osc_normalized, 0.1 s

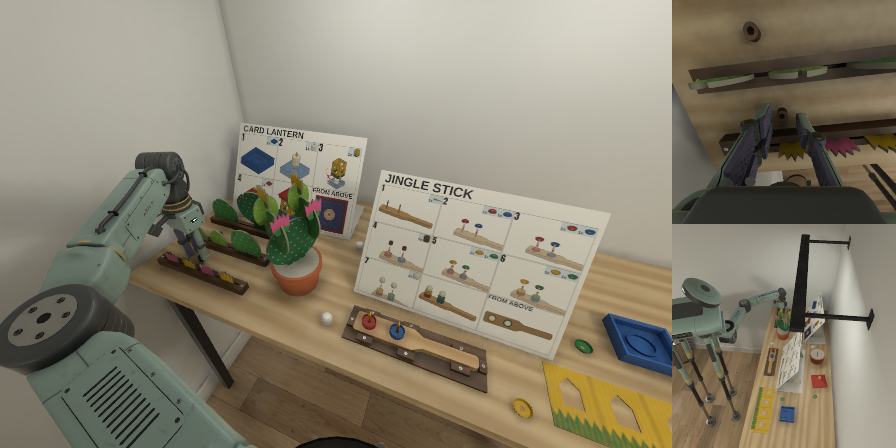R 760 377 39, 0 0 -100, -48 -88 0, 31. Base. Camera 242 0 545, 78 0 -62, 0 -100 0

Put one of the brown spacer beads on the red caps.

[0.002, 0.002, -0.024, 0.000, 0.000, 0.000, 0.54, 0.000, 0.000, 0.000]
